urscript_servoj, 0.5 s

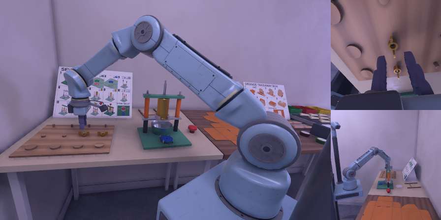R joints -21 53 12 73 -29 65 -48, 620 288 65, -1 0 -100, 90 -43 -1, 28. Torso joints 450. Base. Camera -34 405 351, 72 -62 -30, -62 -77 10
servoj([-0.3654, 0.9306, 0.2020, 1.2750, -0.4978, 1.1283, -0.8352])
rq_move(155)
set_torso([0.450])
set_base([0.000, 0.000, 0.0000])

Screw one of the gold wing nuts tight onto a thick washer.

servoj([-0.3664, 0.9825, 0.1931, 1.2906, -0.4866, 1.0382, -0.7913])
rq_move(166)
